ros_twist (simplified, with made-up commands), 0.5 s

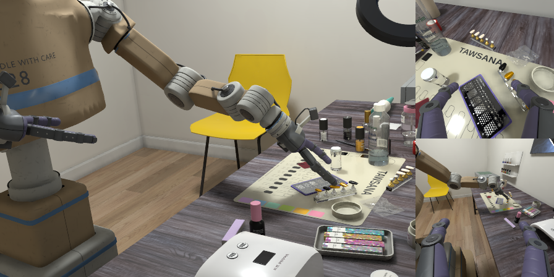R 315 -111 260, 25 91 -34, 96 -28 -4, 126, tips 0 -74 146, 0 74 147. L 628 359 47, 61 33 -72, 44 -90 -4, 99, tips 0 58 146, 0 -57 147. Camera 1012 -661 496, -55 77 -31, 83 55 -9

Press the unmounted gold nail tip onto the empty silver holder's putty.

right_twist: {linear: {x: 0.000, y: -0.001, z: 0.000}, angular: {x: 0.00, y: 0.00, z: 0.00}}
right_gripper: {position: 0.126}
right_thumb: {thumb_x: 0.000, thumb_y: 0.000, thumb_z: 0.000}
right_index: {index_x: 0.000, index_y: 0.000, index_z: 0.000}
left_twist: {linear: {x: -0.001, y: -0.001, z: -0.008}, angular: {x: 0.00, y: 0.00, z: 0.00}}
left_gripper: {position: 0.099}
left_thumb: {thumb_x: 0.000, thumb_y: 0.000, thumb_z: 0.000}
left_index: {index_x: 0.000, index_y: 0.000, index_z: 0.000}
